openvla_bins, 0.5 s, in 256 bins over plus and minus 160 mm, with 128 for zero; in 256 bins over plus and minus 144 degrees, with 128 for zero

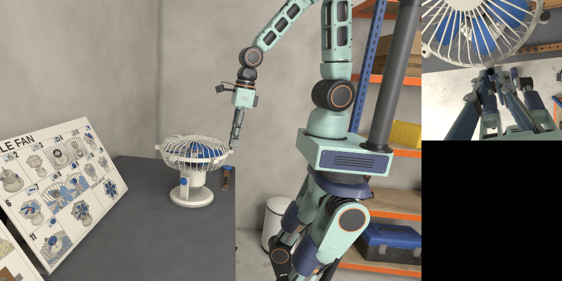R 80 0 897, -17 95 25, -5 -27 96, 13. Base. Camera 449, 7 -96 -26

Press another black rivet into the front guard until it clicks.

128 132 129 128 128 128 0 128 128 128
